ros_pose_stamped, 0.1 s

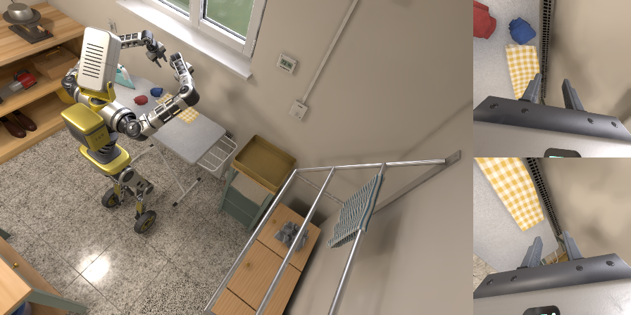R 541 -127 1168, 40 -9 -91, 90 -13 41, 40. L 572 117 1166, 40 -9 -91, 90 -13 41, 42. Base. Camera -449 -926 2195, 56 20 -80, 55 -82 18
right_pose: {position: {x: 0.5407, y: -0.1266, z: 1.1685}, orientation: {x: 0.742, y: 0.636, z: 0.125, w: 0.170}}
right_gripper: {position: 0.0404}
left_pose: {position: {x: 0.5715, y: 0.1173, z: 1.1663}, orientation: {x: 0.741, y: 0.637, z: 0.125, w: 0.171}}
left_gripper: {position: 0.0417}
base: {forward: 0.0000, left: 0.0000, turn_left: 0.000}

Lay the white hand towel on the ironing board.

right_pose: {position: {x: 0.5233, y: -0.1191, z: 1.2152}, orientation: {x: 0.743, y: 0.626, z: 0.140, w: 0.191}}
right_gripper: {position: 0.0444}
left_pose: {position: {x: 0.5611, y: 0.1216, z: 1.2130}, orientation: {x: 0.742, y: 0.627, z: 0.139, w: 0.192}}
left_gripper: {position: 0.0447}
base: {forward: 0.0001, left: 0.0000, turn_left: 0.000}
